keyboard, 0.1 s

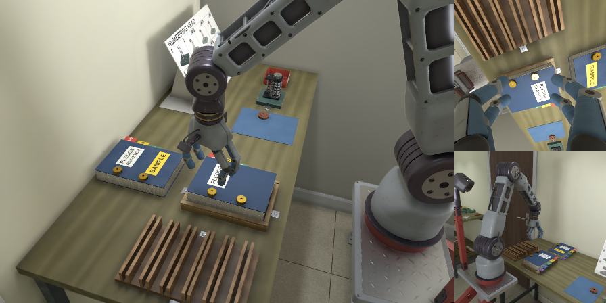R -11 557 599, 4 100 7, -82 -1 58, 69, tips 18 -43 146, 18 43 146, -18 43 146, -18 -43 146. Base. Camera 747, 3 65 76, 100 -5 0

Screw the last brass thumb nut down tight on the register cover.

esc
